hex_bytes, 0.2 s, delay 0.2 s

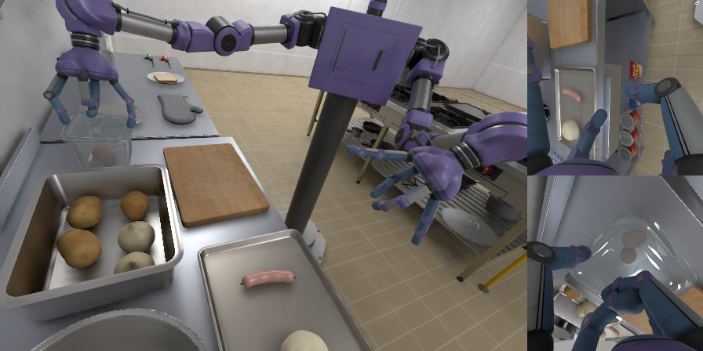R -417 367 650, 6 94 -33, 95 4 30, 134, tips 0 -62 178, -14 0 153, 1 92 179, 25 0 113. L 358 360 469, -60 79 7, 36 19 91, 45, tips 0 32 179, 143 0 160, 0 -32 179, -146 0 158. Camera 510, 11 58 80, 98 -18 0

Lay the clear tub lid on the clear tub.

7FC8008018008007FF63A8008008008008008008008008008008008007FE8017FF8018007FFC5C800800800800800800800800800800800800
